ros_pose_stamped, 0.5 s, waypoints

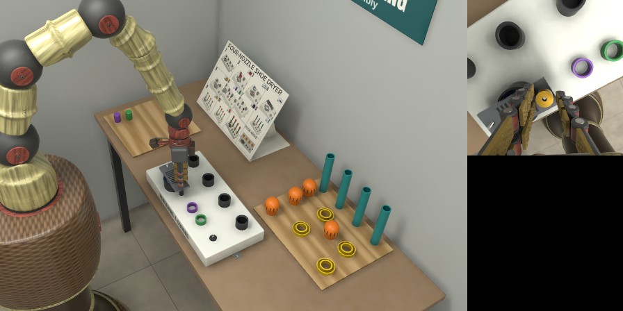R 484 87 870, -1 0 -100, -24 -97 0, 33. Base. Camera 228 -1116 2144, 25 68 -69, 95 -31 4
pose: {position: {x: 0.4842, y: 0.0866, z: 0.8702}, orientation: {x: 0.993, y: -0.121, z: -0.004, w: 0.001}}
gripper: {position: 0.0327}
base: {forward: 0.0000, left: 0.0000, turn_left: 0.000}

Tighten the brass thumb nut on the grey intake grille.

pose: {position: {x: 0.4845, y: 0.0874, z: 0.8706}, orientation: {x: 0.901, y: 0.434, z: -0.004, w: 0.002}}
base: {forward: 0.0001, left: -0.0001, turn_left: 0.000}
